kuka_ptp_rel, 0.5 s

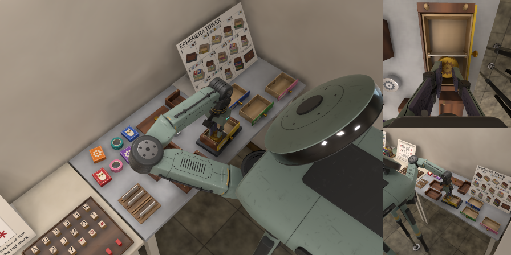R joints -39 105 81 133 -108 -86 -8, 523 -169 875, 0 0 -100, -100 -6 0, 20. Torso joints 616. Base. Camera 56 503 2005, 39 -44 -81, -74 -67 0

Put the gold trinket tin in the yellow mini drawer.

PTP_REL {A1 0.58, A2 -0.77, A3 1.71, A4 0.25, A5 1.70, A6 0.75, A7 -0.51}
